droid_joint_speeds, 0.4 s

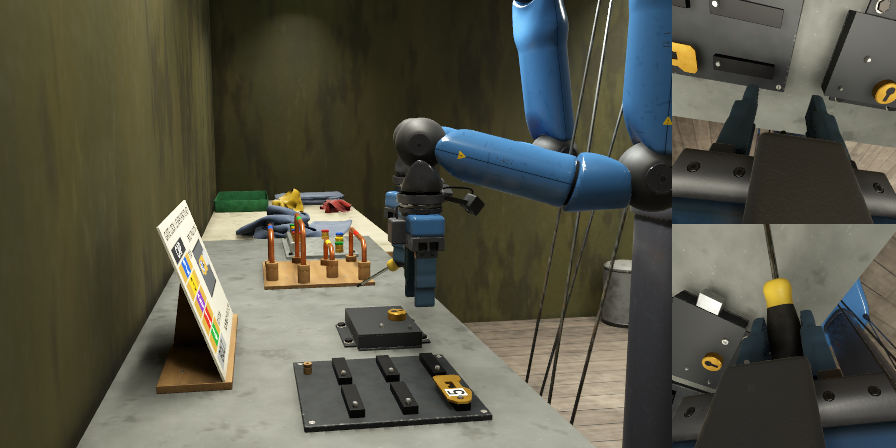R joints -12 -18 122 -3 -102 61, 327 -175 111, 4 -4 -100, -77 -64 -1, 32. L joints -18 -6 112 0 -105 18, 378 116 107, 0 -1 -100, 0 -100 1, 49. Torso joints 845. Base. Camera 625 1065 356, -13 -98 -14, -99 13 -1

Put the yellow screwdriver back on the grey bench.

[0.04, -0.43, -0.08, -0.25, 1.12, -1.26, 0.76, 0.00, 0.00, 0.00, 0.00, 0.00, 0.00, 0.48, 0.000, 0.000, 0.000, 0.000]
